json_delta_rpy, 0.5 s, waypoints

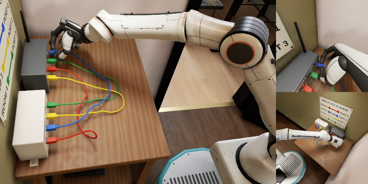R 740 -529 49, 54 8 -84, 11 -99 -3, 1, tips 22 51 153, 33 82 158, 9 64 89, -15 61 79, -31 60 72. Base. Camera 672 212 717, -25 -60 -76, -96 21 16

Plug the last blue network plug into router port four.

{"arm": {"position": {"x": 11.5, "y": 5.7, "z": -2.0}, "rotation": {"roll": 0.0, "pitch": 0.5, "yaw": 0.6}, "thumb": {"thumb_x": 4.7, "thumb_y": 13.9, "thumb_z": -6.1}, "index": {"index_x": -3.1, "index_y": -18.6, "index_z": -10.3}, "middle": {"middle_x": 0.0, "middle_y": 0.0, "middle_z": -0.1}, "ring": {"ring_x": -0.4, "ring_y": 0.5, "ring_z": -0.4}, "little": {"little_x": 0.6, "little_y": -0.1, "little_z": 0.0}}, "base": {"forward": -0.1, "left": 0.1, "turn_left": 0.0}}
